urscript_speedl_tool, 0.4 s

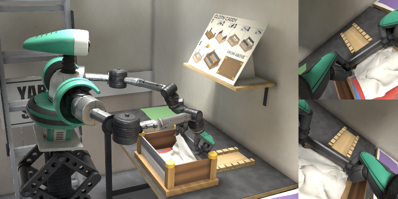R 230 748 1395, -22 97 2, 90 20 40, 0, tips 15 49 119, 24 46 124, 3 24 110, -10 43 56, -22 42 51. L 156 723 1546, -22 96 -17, -90 -27 -35, 0, tips 14 -40 125, 24 -49 125, 7 -52 127, -10 -43 56, -22 -42 51. Base. Camera 1660, 1 34 94, 100 -2 0

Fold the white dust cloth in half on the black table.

speedl(in_tool([0.000, 0.000, 0.000, 0.00, 0.00, 0.00]), a=5) # right
rq_move(255) # right
set_thumb([-0.004, -0.013, 0.012]) # right
set_index([0.005, 0.016, 0.007]) # right
set_middle([0.000, 0.015, 0.005]) # right
set_ring([0.000, 0.003, -0.003]) # right
set_little([-0.001, 0.004, -0.004]) # right
speedl(in_tool([-0.001, -0.001, -0.001, 0.00, 0.00, 0.00]), a=5) # left
rq_move(255) # left
set_thumb([0.000, 0.000, 0.000]) # left
set_index([0.000, 0.000, 0.000]) # left
set_middle([0.000, 0.000, 0.000]) # left
set_ring([0.000, 0.000, 0.000]) # left
set_little([0.000, 0.000, 0.000]) # left
set_base([0.000, 0.000, 0.000])
